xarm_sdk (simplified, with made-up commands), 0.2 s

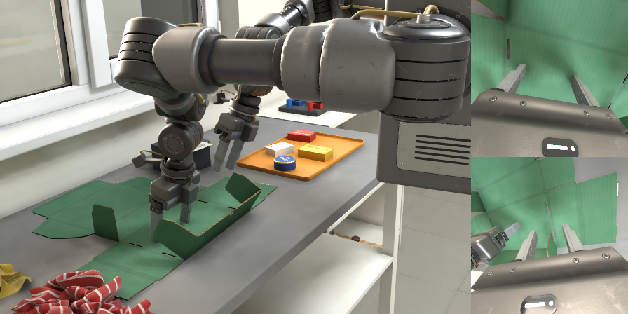R 546 -123 95, 29 22 -93, -7 -96 -25, 50. L 580 59 16, 21 -2 -98, -8 -100 0, 90. Base. Camera -42 932 547, 44 -83 -34, -89 -45 -4
right.set_servo_cartesian([546.0, -123.1, 95.2, -164.8, -15.2, -8.2])
right.set_gripper_position(387)
left.set_servo_cartesian([579.9, 58.8, 16.5, -180.0, -12.4, -4.5])
left.set_gripper_position(695)
base.move(0.0, 0.0, 0.0)

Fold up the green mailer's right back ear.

right.set_servo_cartesian([599.2, -146.0, 80.9, -169.0, -13.9, -7.0])
left.set_servo_cartesian([580.1, 58.9, 3.5, -180.1, -12.0, -4.4])
left.set_gripper_position(698)
